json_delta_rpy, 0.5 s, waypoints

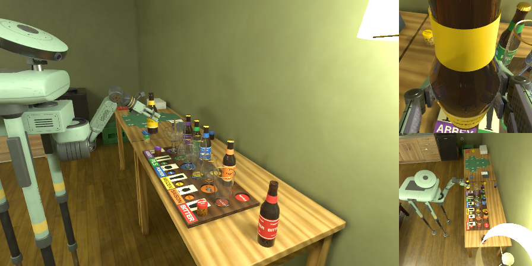R 585 325 260, 77 27 -58, 33 -95 0, 58. Base. Camera 446 -971 602, 29 90 -33, 95 -30 2

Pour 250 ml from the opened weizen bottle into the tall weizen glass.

{"arm": {"position": {"x": 25.8, "y": -117.9, "z": 27.3}, "rotation": {"roll": 0.0, "pitch": -0.1, "yaw": -3.1}, "grip": 0.40}, "base": {"forward": 0.2, "left": 0.0, "turn_left": 0.0}}
